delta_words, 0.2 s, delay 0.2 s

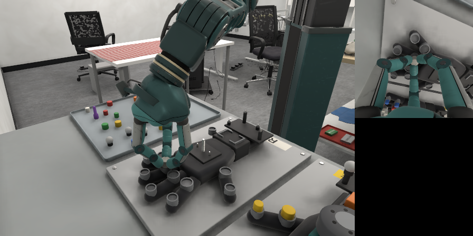R -30 274 356, 0 100 0, 91 0 42, 10, tips 0 -12 151, 13 8 152, -11 6 151. Base. Camera 332, -1 47 88, 100 3 0

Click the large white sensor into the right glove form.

R right 3 down 23 away 4 open 28t500534474i459476459m539477459 B500500500
